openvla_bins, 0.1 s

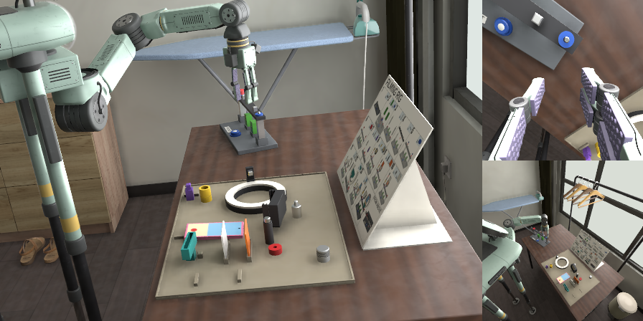R 9 -195 1884, 11 92 38, 72 19 -67, 44. Base. Camera 1497, -11 -92 -38

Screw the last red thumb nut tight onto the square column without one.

129 136 110 128 126 128 93 128 128 128
